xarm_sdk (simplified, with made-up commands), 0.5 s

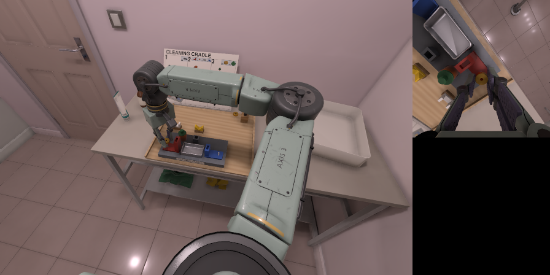R 621 282 76, 0 0 -100, -83 56 0, 22. Camera 232 21 569, 65 18 -74, 26 -96 0
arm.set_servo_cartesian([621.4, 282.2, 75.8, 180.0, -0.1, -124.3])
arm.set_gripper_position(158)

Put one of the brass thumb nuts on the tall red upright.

arm.set_servo_cartesian([622.1, 282.7, 67.9, 180.0, -0.1, -124.0])
arm.set_gripper_position(99)
